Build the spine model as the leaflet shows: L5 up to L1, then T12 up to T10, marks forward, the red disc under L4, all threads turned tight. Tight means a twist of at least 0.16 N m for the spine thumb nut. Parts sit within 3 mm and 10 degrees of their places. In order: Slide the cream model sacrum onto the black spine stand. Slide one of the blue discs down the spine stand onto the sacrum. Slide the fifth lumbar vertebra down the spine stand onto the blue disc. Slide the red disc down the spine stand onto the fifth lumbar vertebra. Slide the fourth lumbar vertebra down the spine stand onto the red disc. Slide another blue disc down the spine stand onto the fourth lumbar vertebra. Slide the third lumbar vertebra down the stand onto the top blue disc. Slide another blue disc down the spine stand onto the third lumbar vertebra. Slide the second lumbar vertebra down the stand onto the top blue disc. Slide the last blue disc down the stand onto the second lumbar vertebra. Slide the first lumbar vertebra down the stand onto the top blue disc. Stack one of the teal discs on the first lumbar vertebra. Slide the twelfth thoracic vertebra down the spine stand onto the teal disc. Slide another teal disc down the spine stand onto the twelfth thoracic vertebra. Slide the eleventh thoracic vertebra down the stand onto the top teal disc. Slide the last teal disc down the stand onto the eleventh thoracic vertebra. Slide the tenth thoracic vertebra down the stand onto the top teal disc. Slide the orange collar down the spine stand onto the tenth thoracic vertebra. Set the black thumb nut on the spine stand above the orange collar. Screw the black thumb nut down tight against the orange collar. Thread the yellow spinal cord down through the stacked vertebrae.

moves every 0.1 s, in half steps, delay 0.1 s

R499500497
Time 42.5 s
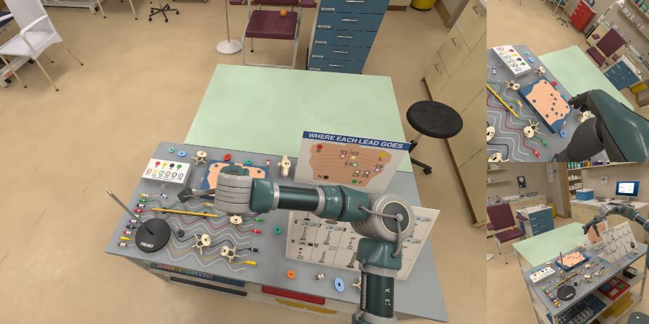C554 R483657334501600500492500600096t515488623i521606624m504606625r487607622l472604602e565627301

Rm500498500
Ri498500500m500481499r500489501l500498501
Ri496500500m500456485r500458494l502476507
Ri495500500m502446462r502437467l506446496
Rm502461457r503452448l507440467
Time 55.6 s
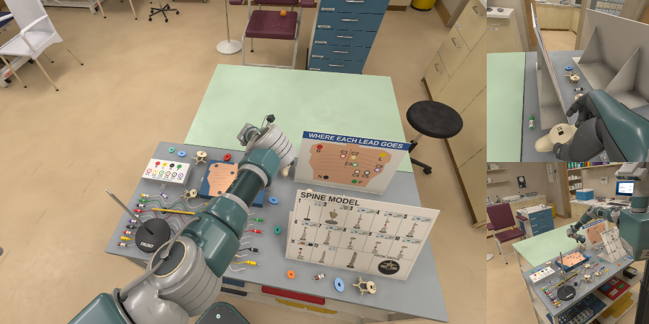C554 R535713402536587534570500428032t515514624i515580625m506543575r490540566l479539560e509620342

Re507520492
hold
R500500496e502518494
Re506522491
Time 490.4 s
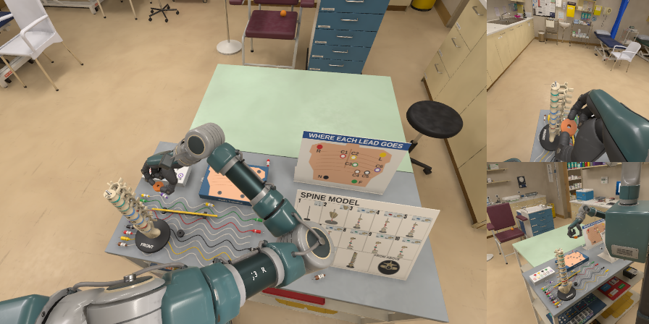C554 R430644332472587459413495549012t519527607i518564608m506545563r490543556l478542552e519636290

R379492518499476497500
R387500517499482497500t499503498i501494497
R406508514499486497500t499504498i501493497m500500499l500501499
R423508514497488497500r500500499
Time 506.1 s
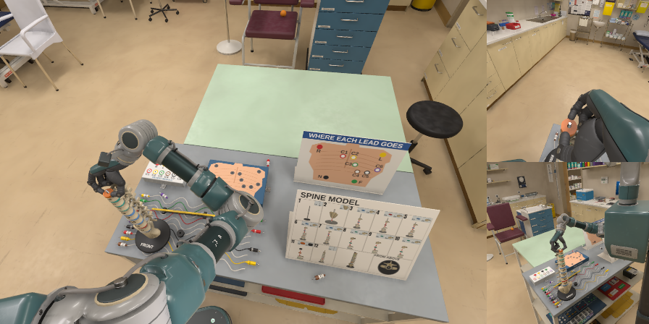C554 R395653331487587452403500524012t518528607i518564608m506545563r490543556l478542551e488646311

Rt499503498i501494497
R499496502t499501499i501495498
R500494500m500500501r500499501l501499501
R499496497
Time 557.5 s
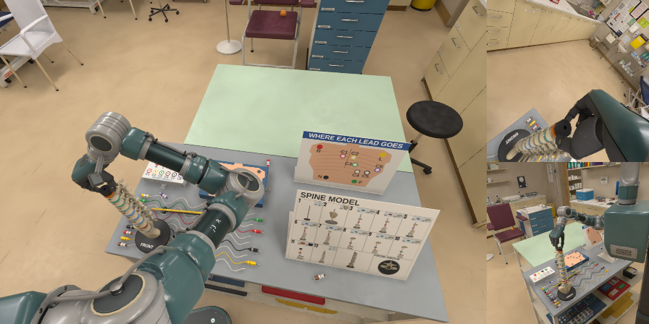C554 R396645333500600500401500489015t517526625i515567626m507544570r490541562l479540556e489633320

Rt496497500i503502500
Rt489500500i510499500
Rt484505500i515495500
Rt485508500i514493500
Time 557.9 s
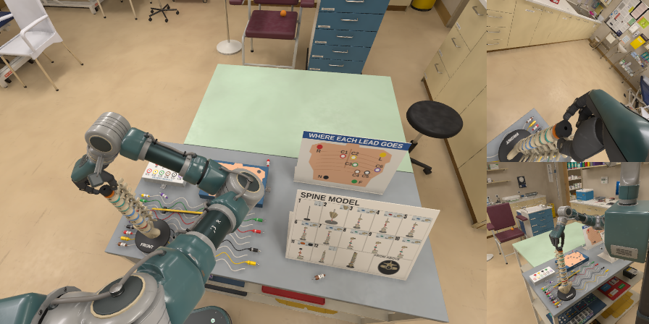C554 R396645332500600500401500489018t509523624i522568626m507544570r490541562l479540556e489633320

Rt493510500i506492500
Rt504513499i497488498
Rt512515498i492484495
Rt515510499i492487496
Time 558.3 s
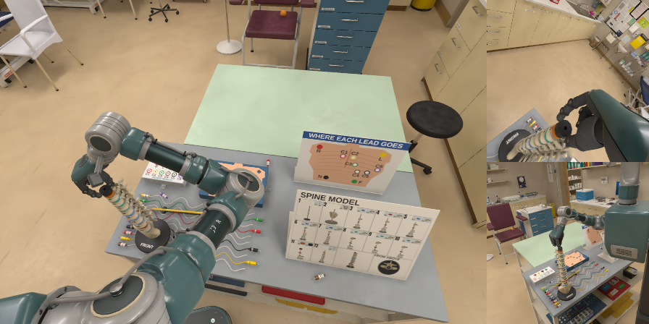C554 R396645332500600500401500489003t500534624i530559626m507544570r490541562l479540556e489633320

hold
Rt514510498i493488495
Rt514512497i493487494
Rt514513496i493487494
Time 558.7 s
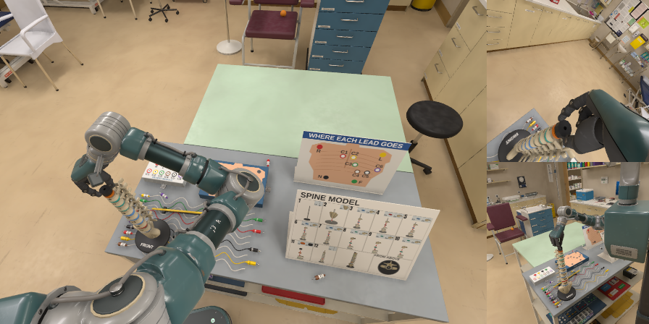C554 R396645332500600500401500489007t503531625i527561626m507544570r490541562l479540556e489633320

Rt514515495i493486494
Rt514516495i494485494
Rt513517494i495484494
Rt512519494
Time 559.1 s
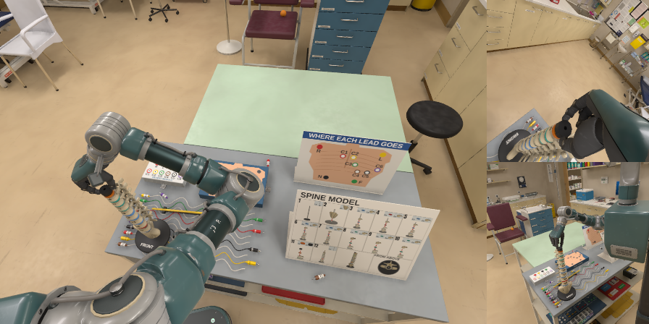C554 R396645333500600500401500489013t510527625i518565626m507544570r490541562l479540556e489633320

Rt505501500i498500500
Rt503498499i500502500
Rt502496500i500504500
Rt499497499i501503499
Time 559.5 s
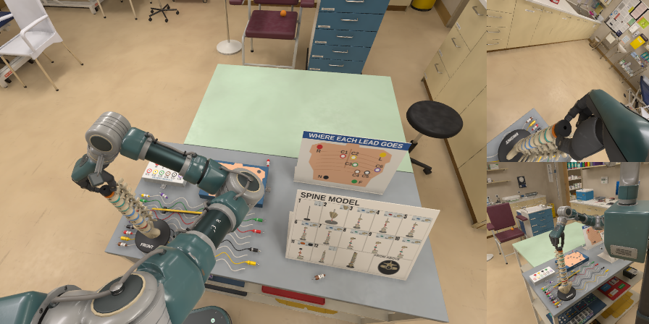C554 R396645332500600500401500489017t517524624i515568626m507544570r490541562l479540556e489633320

Rt492499500i507501500
Rt485504500i513497500
Rt484508500i515493500
R499500497t490509500i510491500
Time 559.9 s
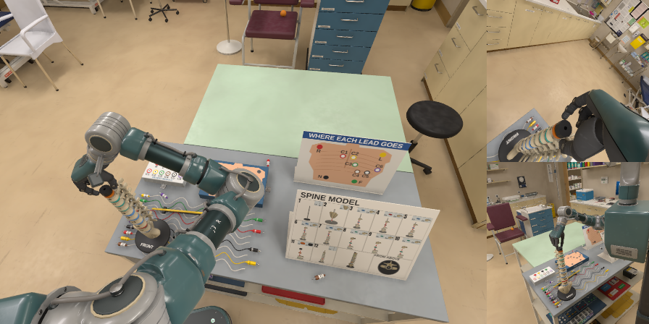C554 R396645332500600500401500489016t505525624i526567626m507544570r490541562l479540556e489633320

Rt500511500i501489499
Rt509514498i493486496
Rt512515497i491484494
Rt514510499i493488496
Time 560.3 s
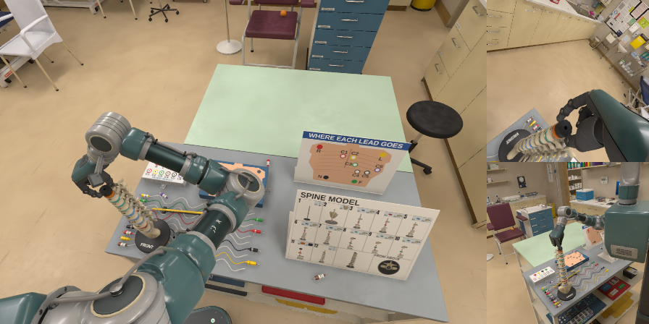C554 R396645332500600500401500489003t500534624i530558625m507544570r490541562l479540556e489633320

Ri493488496
Rt514510498i492488495
Rt514511497i492487494
Rt514513495i492486493
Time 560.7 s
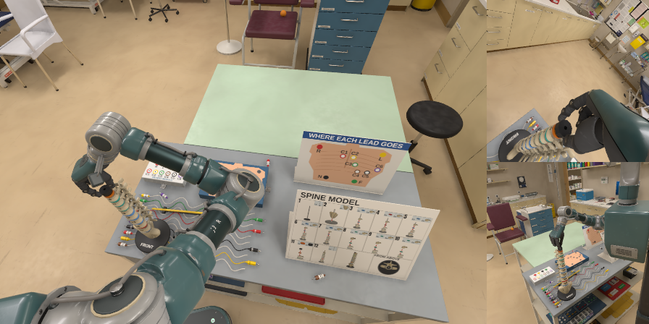C554 R396645332500600500401500489007t504531625i527561626m507544570r490541562l479540556e489633320

Rt514515495
Rt513517494i495484494
Rt511518494
Ri498483495
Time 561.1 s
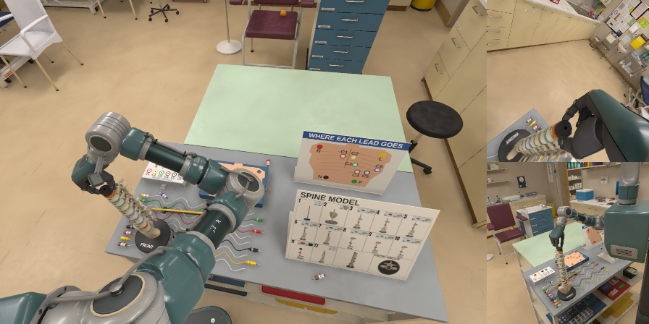C554 R396645332500600500401500489012t513527625i518565626m507544570r490541562l479540556e489633320

Rt503499500i497501500
Rt502496500i498504500
Rt500496500
Rt495498499i505502499
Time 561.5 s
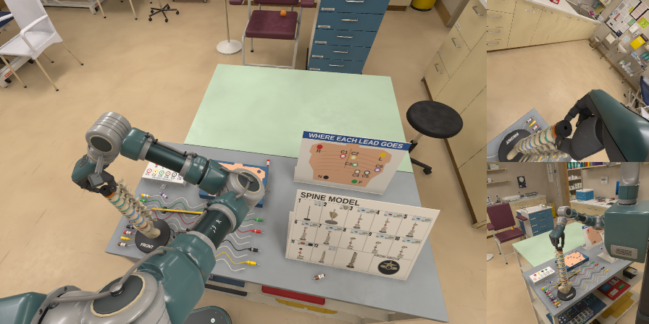C554 R396645332500600500401500489017t517524625i514568626m507544570r490541562l479540556e489633320

Rt488501500i512499500
Rt483506500i515495500
Rt486508500i513493500
R497500497t496510500i504491499
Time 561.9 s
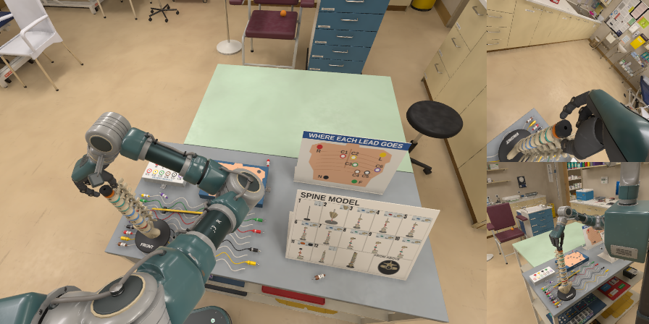C554 R396645332500600500401500489014t502526625i529566626m507544570r490541562l479540556e489633320

Rt507513499i496487497
Rt512515498i491484495
Rt515511499i492487496
hold
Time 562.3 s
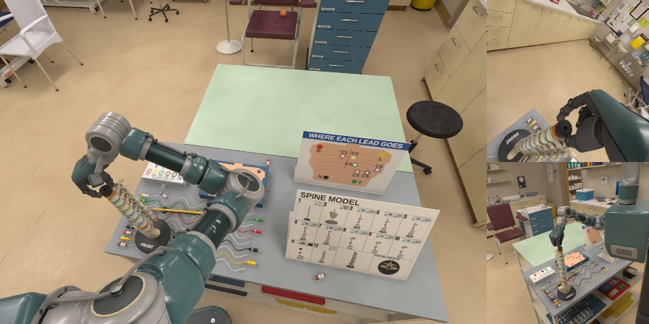C554 R396645332500600500401500489003t500533624i530559625m507544570r490541562l479540556e489633320

Rt515511498i493487495
Rt514512496i493487494
Rt514514496i492486494
Rt513515495i492486494
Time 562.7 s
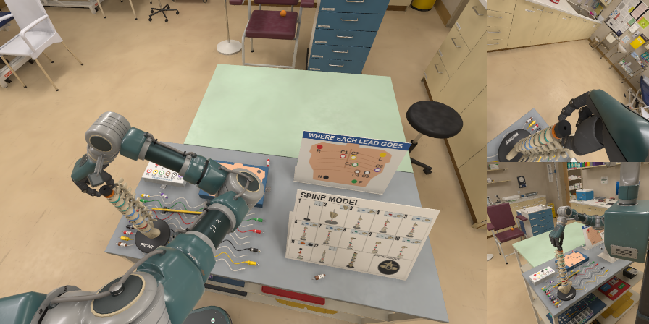C554 R396645333500600500401500489009t506529625i526562626m507544570r490541562l479540556e489633320

Rt513517494
Rt512518494i496484494
hold
Rt504500500i497500500
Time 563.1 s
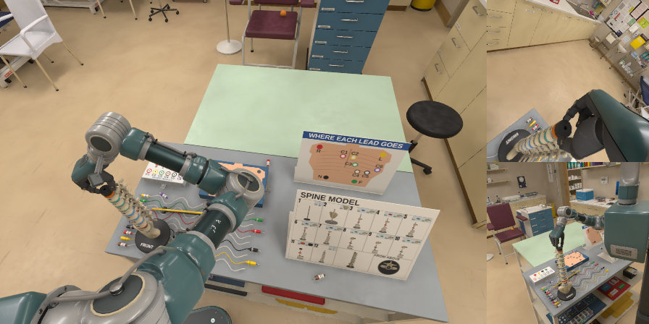C554 R396645333500600500401500489013t514527625i517565626m507544570r490541562l479540556e489633320

Rt502497499i499503500
Rt501496499i499504500
Rt498497500i502503500
Rt490500500i508501500
